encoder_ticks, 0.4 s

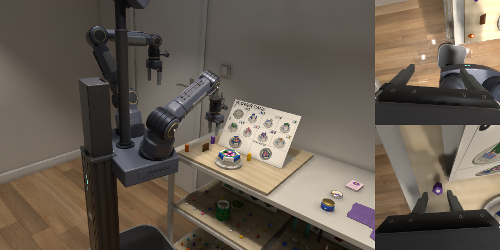R joints -22 73 7 57 -28 62 32, 570 61 95, 0 0 -100, 15 -99 0, 46. L joints 19 -19 21 112 -14 86 2, 270 269 400, 0 0 -100, 0 -100 0, 110. Torso joints 582. Base. Camera -514 -1208 776, 53 76 -36, 83 -56 4
1798,2881,2128,2698,1725,2748,2417,46,2262,1832,2285,3326,1894,3024,2070,110,582,0,0,2048

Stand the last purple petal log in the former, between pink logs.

1801,2910,2121,2695,1715,2720,2407,46,2262,1832,2285,3326,1894,3024,2070,110,582,0,0,2048
